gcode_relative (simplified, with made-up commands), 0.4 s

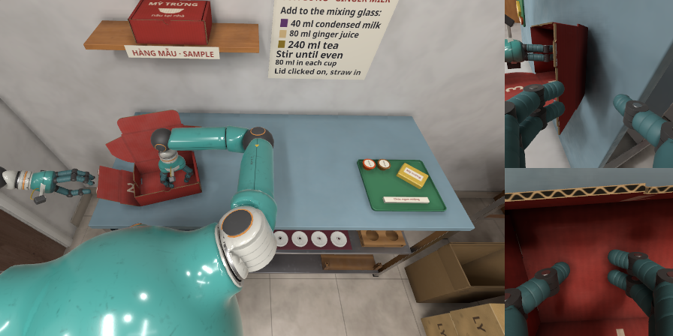R 464 -61 20, 1 1 -100, -3 100 1, 38, tips 0 -28 146, 12 27 147, -12 27 147. L 466 236 88, 3 -84 -54, -3 54 -84, 49, tips 0 34 146, 12 -33 147, -12 -33 147. Base. Camera -121 -193 833, 57 -16 -80, -24 -97 2

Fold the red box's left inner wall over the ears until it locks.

T1 G91 G1 X0.0 Y0.0 Z0.0 A0.0 B0.0 C0.0 S41.3
T2 G91 G1 X-0.5 Y0.6 Z-22.0 A-2.6 B-0.1 C0.0 S49.5
